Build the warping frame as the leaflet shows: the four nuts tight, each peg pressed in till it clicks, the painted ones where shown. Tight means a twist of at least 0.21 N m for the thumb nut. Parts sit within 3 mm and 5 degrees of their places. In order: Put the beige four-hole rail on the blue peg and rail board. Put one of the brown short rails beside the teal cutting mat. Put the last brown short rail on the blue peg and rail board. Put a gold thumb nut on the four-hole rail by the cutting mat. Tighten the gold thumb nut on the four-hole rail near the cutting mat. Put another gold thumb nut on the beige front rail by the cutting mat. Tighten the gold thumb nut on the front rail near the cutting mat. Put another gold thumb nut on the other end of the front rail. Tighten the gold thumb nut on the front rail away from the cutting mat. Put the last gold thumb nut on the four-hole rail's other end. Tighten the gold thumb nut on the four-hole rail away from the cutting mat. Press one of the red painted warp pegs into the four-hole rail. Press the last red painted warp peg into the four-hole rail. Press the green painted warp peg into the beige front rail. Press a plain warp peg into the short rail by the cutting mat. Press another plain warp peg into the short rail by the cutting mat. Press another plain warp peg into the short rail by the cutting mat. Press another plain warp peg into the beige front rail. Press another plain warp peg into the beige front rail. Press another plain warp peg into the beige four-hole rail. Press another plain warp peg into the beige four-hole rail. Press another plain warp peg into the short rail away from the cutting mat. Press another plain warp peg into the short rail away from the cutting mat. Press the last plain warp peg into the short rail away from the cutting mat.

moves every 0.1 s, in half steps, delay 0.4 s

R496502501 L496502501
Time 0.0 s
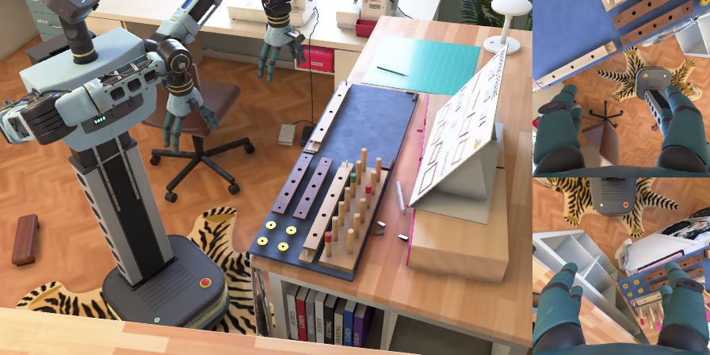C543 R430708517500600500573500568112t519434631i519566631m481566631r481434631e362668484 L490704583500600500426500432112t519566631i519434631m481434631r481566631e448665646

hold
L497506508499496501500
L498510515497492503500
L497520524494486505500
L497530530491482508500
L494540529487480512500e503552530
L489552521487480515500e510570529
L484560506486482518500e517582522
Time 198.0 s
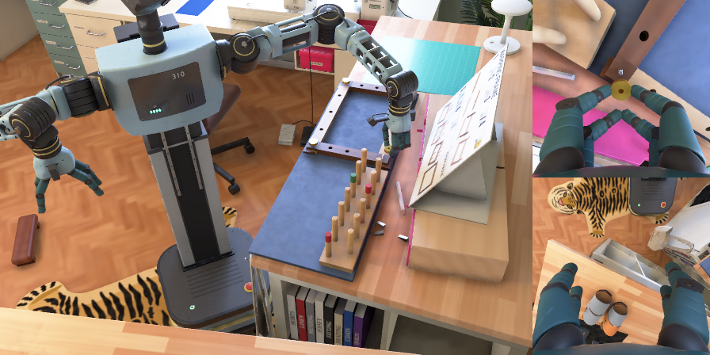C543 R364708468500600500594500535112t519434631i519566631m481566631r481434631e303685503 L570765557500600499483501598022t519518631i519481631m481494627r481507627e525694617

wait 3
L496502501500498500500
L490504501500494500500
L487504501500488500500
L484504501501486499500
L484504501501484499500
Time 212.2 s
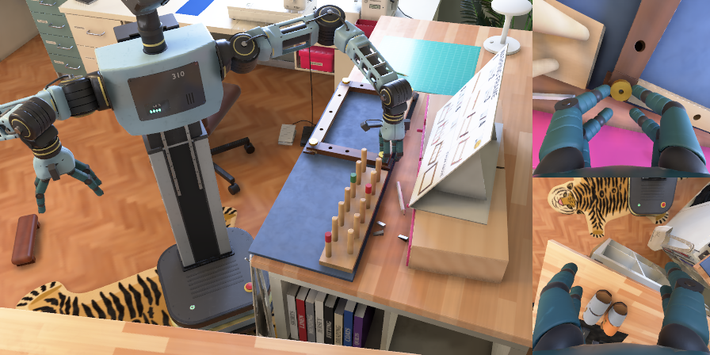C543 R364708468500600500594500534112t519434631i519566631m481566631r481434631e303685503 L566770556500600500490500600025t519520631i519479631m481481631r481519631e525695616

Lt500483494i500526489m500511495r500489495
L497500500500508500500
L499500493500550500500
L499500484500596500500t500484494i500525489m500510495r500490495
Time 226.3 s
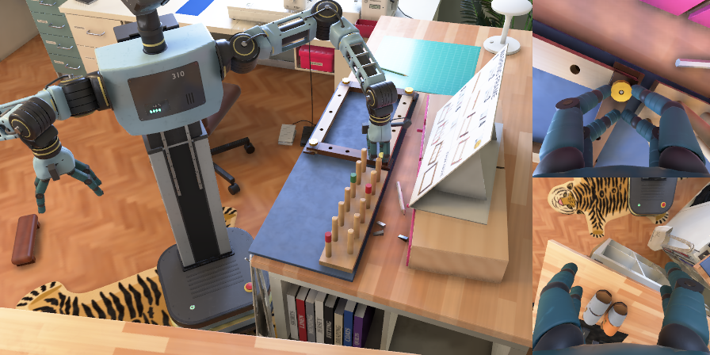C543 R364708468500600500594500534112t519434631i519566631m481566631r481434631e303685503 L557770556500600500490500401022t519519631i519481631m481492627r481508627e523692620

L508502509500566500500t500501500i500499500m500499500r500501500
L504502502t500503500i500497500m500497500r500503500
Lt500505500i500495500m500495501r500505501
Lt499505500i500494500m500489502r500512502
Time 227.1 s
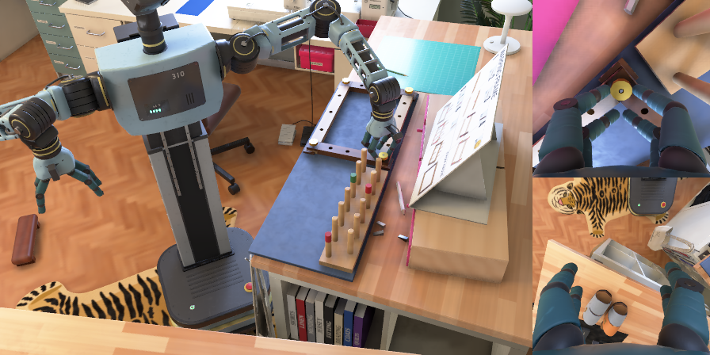C543 R364708468500600500594500535112t519434631i519566631m481566631r481434631e303685503 L559770560500600500410500457030t519523631i519478631m481489628r481511628e522691622

Li500499500
Lm500498500
Li500502500r500501500
hold
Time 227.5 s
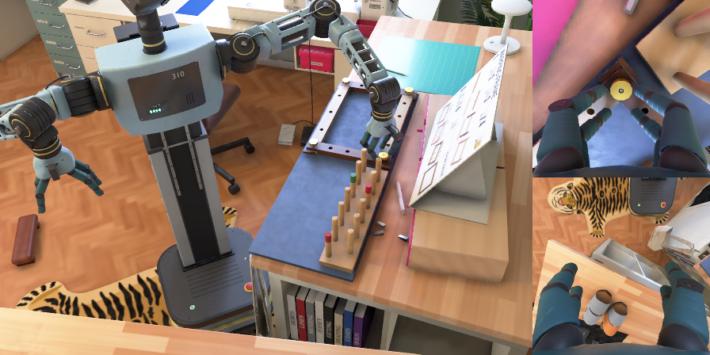C543 R364708468500600500594500535112t519434631i519566631m481566631r481434631e303685503 L559770560500600500410500457036t518525631i519472631m481477631r481523631e522691622

hold
Li500502500
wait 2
L506502503500546500500
L511500503500584500500i500501500
L511500503500580500500
L507500502500550500500t500494500i500506500m500505500r500495500
Lt500495500i500504500m500504500r500497500
L499502501500508500500t500492498i500512497m500512497r500488497
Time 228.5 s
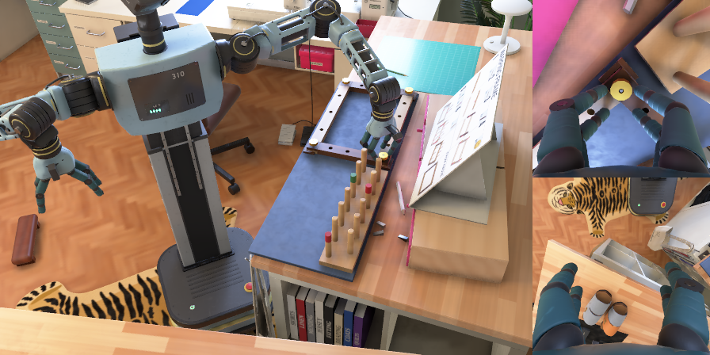C543 R364708468500600500594500535112t519434631i519566631m481566631r481434631e303685503 L559770560500600500408500462034t518525631i519474631m481476631r481524631e522691622

L499502501t500495500i500504500m500504500r500496500
Lt501500500i500499500m500503501r500496501
L499500501500502500500t500501500m500501501r500498501
Lm500503501r500497501
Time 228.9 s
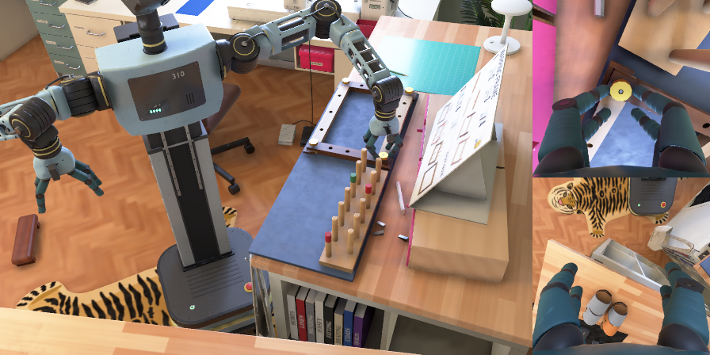C543 R364708468500600500594500535112t519434631i519566631m481566631r481434631e303685503 L561770560500600500400500496027t518521631i519478631m481478631r481522631e523692621

L501502501500510500500t500487496i500518494m500515494r500485494
L501502501500518500500t500477490i500533484m500529484r500471484
L503502500500524500500t500471485i500541475m500535475r500465475
L503500500499524499500m500527480r500473480
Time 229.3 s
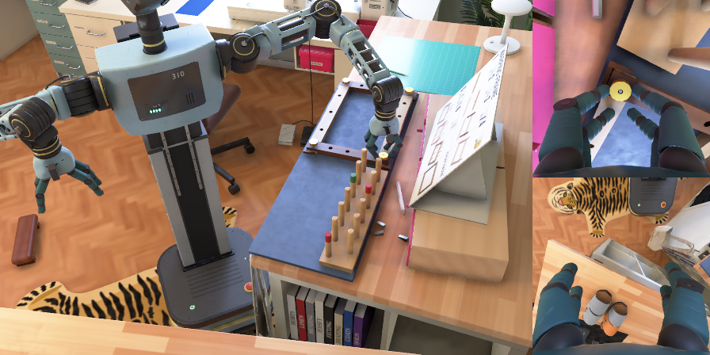C543 R364708468500600500594500535112t519434631i519566631m481566631r481434631e303685503 L561770560499600500400499497026t519520631i519478631m481483631r481516631e523692621

L503500500499524499500i500541475r500473480
L503500500499524499500t500472485
L503500500500522500500
L503500500500522500500
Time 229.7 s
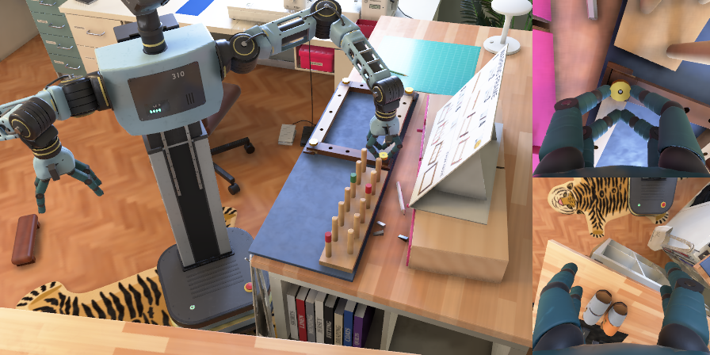C543 R364708468500600500594500535112t519434631i519566631m481566631r481434631e303685503 L561770560499600500400499505020t519517630i519480630m481495627r481505627e523692621

L503500500500524500500
L501500499500524500500
L501500499500520500500
L500500500500514500500
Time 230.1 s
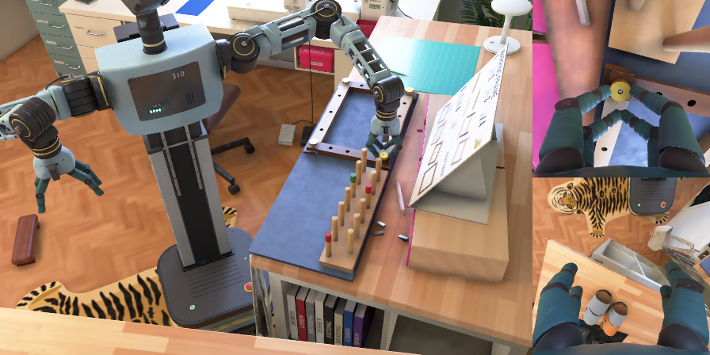C543 R364708468500600500594500535112t519434631i519566631m481566631r481434631e303685503 L562770560500600500401500516020t519517630i519481630m481495627r481505627e523692621

L500500500500510500500
L500500500500508500500
L500500500500508500500
L500500500500508500500
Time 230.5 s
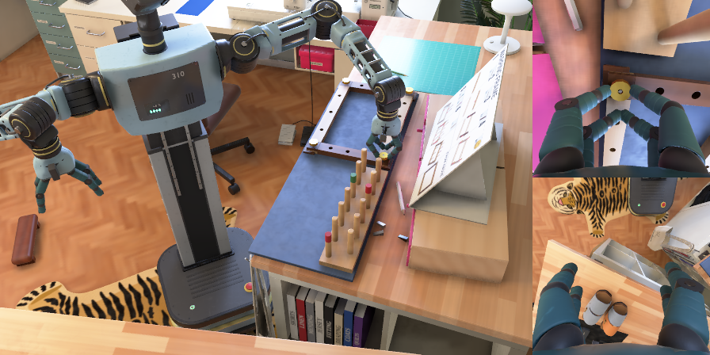C543 R364708468500600500594500535112t519434631i519566631m481566631r481434631e303685503 L563770560500600500404500529020t520517630i519481630m481495627r481505627e523692620

L500500500500510500500
hold
L500500500499510499500
L500500500499508499500
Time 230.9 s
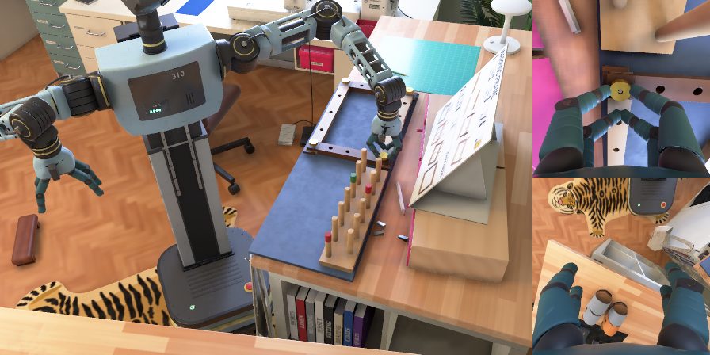C543 R364708468500600500594500535112t519434631i519566631m481566631r481434631e303685503 L563770560500600501406500534020t520517630i519481630m481495627r481505627e523692620

L500500500500510500500i501541474
L500500500500508500500
L500500500500508500500i501541474
L500500500500508500500i501541474
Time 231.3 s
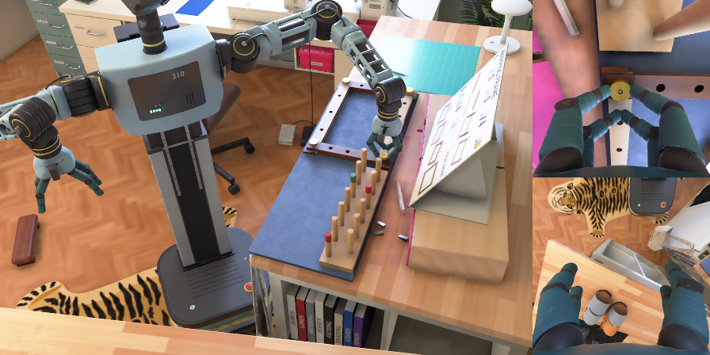C543 R364708468500600500594500535112t519434631i519566631m481566631r481434631e303685503 L563770560500600501407500538020t520517630i519481630m481495627r481505627e523692620

L500500500500510500500i502541474
L500500500499510501500i502541474
L500500500499510501500i502541474
L500500500500508500500i502541474
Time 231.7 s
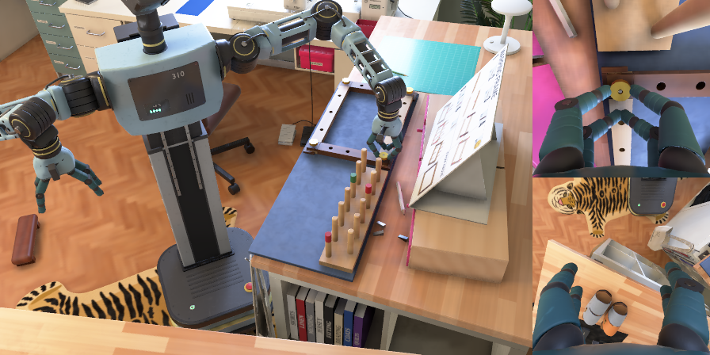C543 R364708468500600500594500535112t519434631i519566631m481566631r481434631e303685503 L563770560500600501409500542020t520517630i519481630m481495627r481505627e523692620

L500500500500508500500i502541474
L500500500500510500500i502541474
L500500500500510500500i502541474
L500500500499510499500i502541474
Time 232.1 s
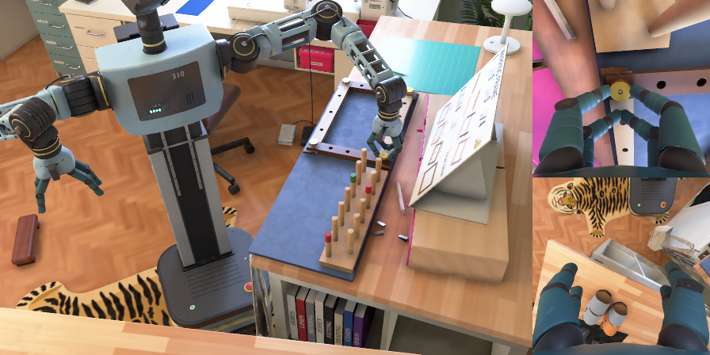C543 R364708468500600500594500535112t519434631i519566631m481566631r481434631e303685503 L563770560500600500411500546020t520517630i519481630m481495627r481505627e523693620

L499500499499508499500i502541474
L497500500500508500500i502541474
L499500501500508500500i503541474
L500500500500510500500t498472486i503541474
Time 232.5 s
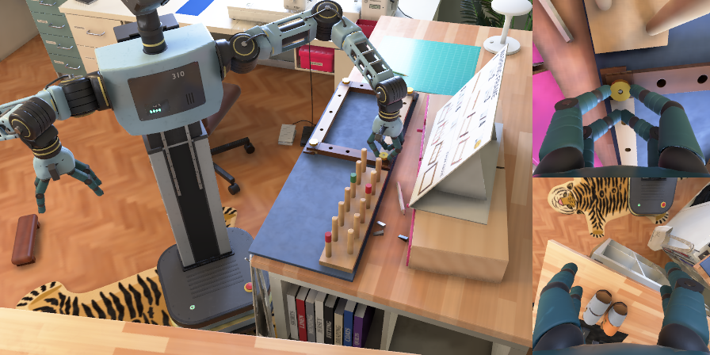C543 R364708468500600500594500535112t519434631i519566631m481566631r481434631e303685503 L564770560500600501413499549020t520517630i519481630m481495627r481505627e524693620

L500500500500510500500i503541474
L500500500500510500500i503541474
L500500500500510500500i503541474
L500500500500510500500i503541474
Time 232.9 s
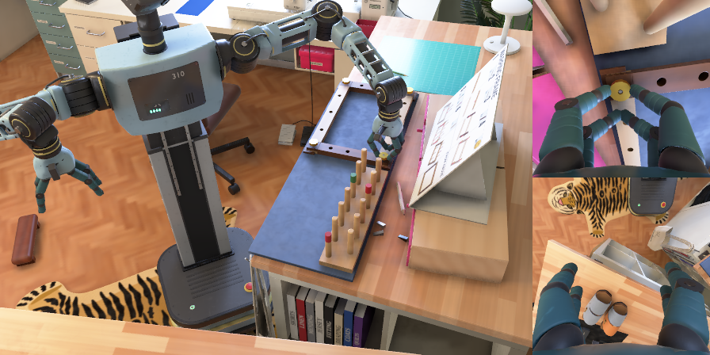C543 R364708468500600500594500535112t519434631i519566631m481566631r481434631e303685503 L564770560500600500415500552020t520517630i519481630m481495627r481505627e524693620

L500500500500510500500i503541474
L500500500500510500500i503541474
L500502500499510501500i503541474
L499502501500500500500i503541474
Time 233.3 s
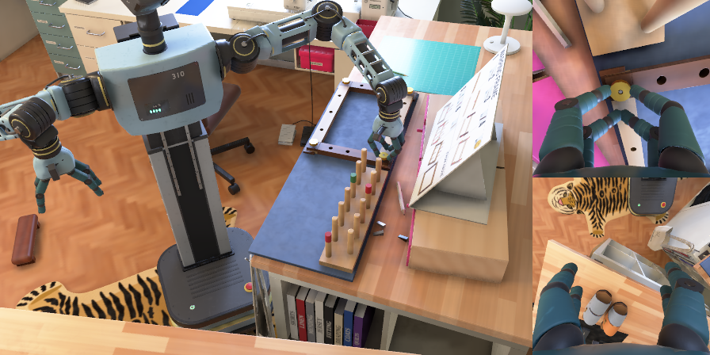C543 R364708468500600500594500535112t519434631i519566631m481566631r481434631e303685503 L564770559500600501417500556020t519517630i519481630m481495627r481505627e524693619

Li503541474
Li503541474
Li503541474
Li503541474
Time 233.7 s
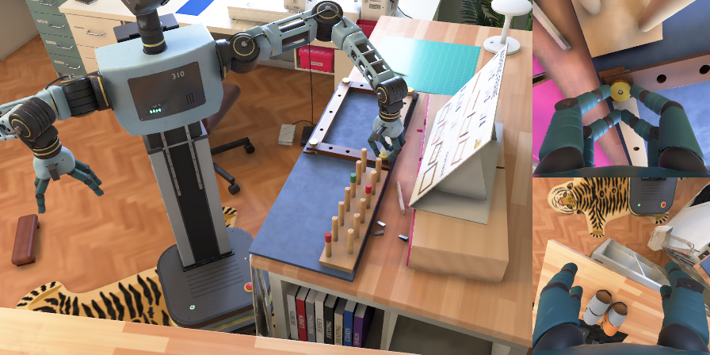C543 R364708468500600500594500535112t519434631i519566631m481566631r481434631e303685503 L564770559500600501420500560020t519517630i519481630m481495627r481505627e524693619

L499500501t499477489i502535481m500522485r500478485
Lt500491497i501514495m500509495r500491495
Lt500501500i500499500m500499500r500501500
L499500501t500503500i500497500m500497500r500503500
L499498501t500504500i500496500m500496500r500504500
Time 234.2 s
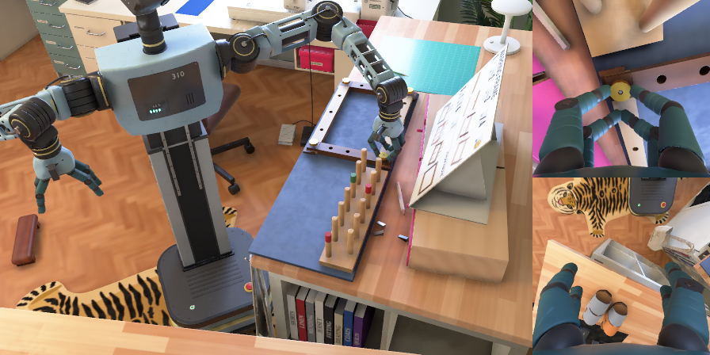C543 R364708468500600500594500535112t519434631i519566631m481566631r481434631e303685503 L564770559500600501419500558020t519517630i519480630m481495627r481505627e524693619

L499496501t499507500i500493500m500487502r500513502
L499490501t499507500m500486503r500515503
L499478501t499503500i500499500m500487503r500514503
L499464501t500499500i500502500r500508502
L494440497
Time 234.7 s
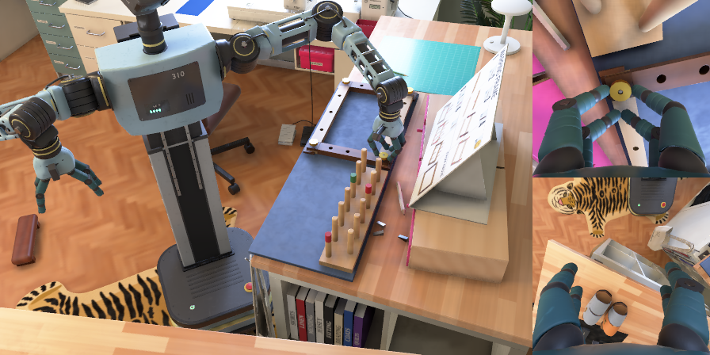C543 R364708468500600500594500535112t519434631i519566631m481566631r481434631e303685503 L564770559500600501419499559027t519521630i519477631m481492627r481508627e524693619

L491418490500498500500t500498501i500503500m500499501r500501501
L482406471500486500500t500496500i500507499m500507499r500493499
L473406449500468500500t500498500i500502500m500501500r500499500
L461422425500440500500t500494498i500509498m500509498r500490498
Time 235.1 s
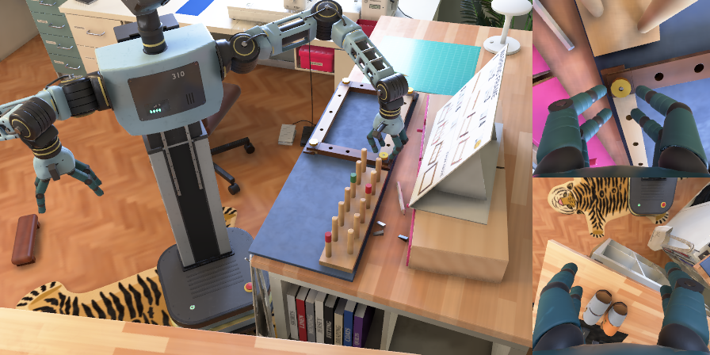C543 R364708468500600500594500535112t519434631i519566631m481566631r481434631e303685503 L564767559500600501419500559036t518526631i519473631m481478630r481522630e523692620

L452440406500418500500t500501500i500499501m500498501r500501501
L444462391500408500500t500501501i500499501r500502501
L438478381500410500500t500501501i500498501m500497501r500504501
L436490377500418500500
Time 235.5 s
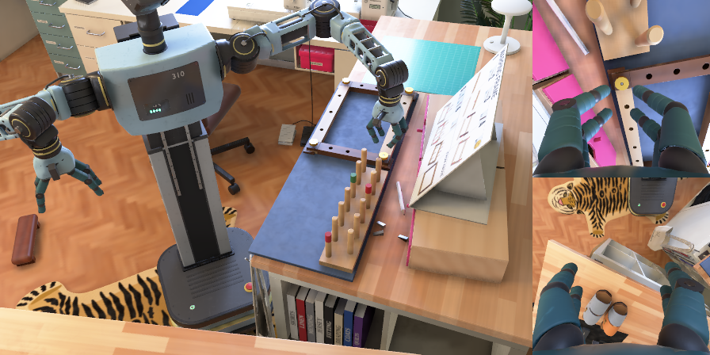C543 R364708468500600500594500534112t519434631i519566631m481566631r481434631e303685503 L562753555500600500416500553028t518522631i519478630m481480630r481520630e523691620

L434498377497426500500r500499500
L436504382497426500500t500499500r500499500
L443508393499424499500e502532398
L454512414499426499500t500496499i500506499m500505499r500494499
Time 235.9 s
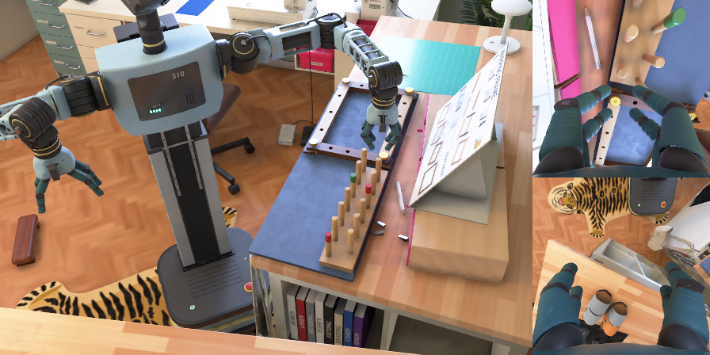C543 R364708468500600500594500535112t519434631i519566631m481566631r481434631e303685503 L554745539500600501401500510027t518522631i519479631m481479631r481520631e527697610

L466514439499430499500t500499500i500501500m500501500r500500501
L478512464499450499500r500501500
hold
L496504496499488499500
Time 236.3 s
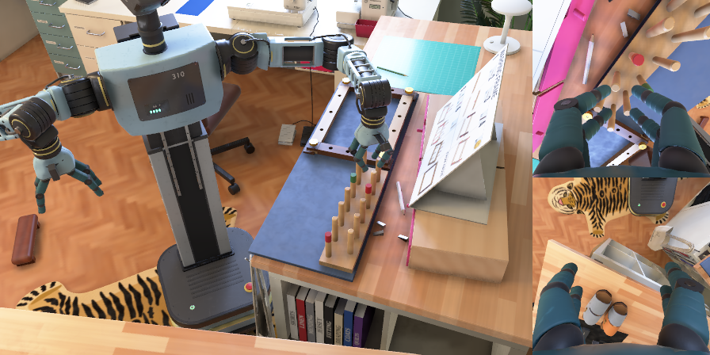C543 R364708468500600500594500535112t519434631i519566631m481566631r481434631e303685503 L546745521500600501404500474026t518521631i519479631m481479631r481520631e529705593

hold
L499502501
hold
hold
